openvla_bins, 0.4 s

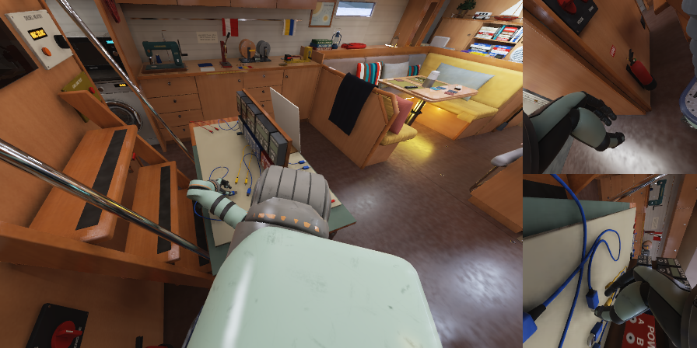R -144 73 802, 62 41 67, -27 -69 68, 12, tips 13 22 105, 13 56 105, 5 37 62. L -238 882 346, -3 71 71, 91 32 -28, 22, tips 12 -22 104, 18 -57 105, 4 -57 105. Base. Head -75 44. Camera 1486, 3 -71 -71

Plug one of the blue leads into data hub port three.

127 140 139 128 128 128 38 128 128 128 128 128 128 128 128 128 128 128 128 128 128 128 72 128 128 128 128 128 128 128 128 128 128 128 128 128 128
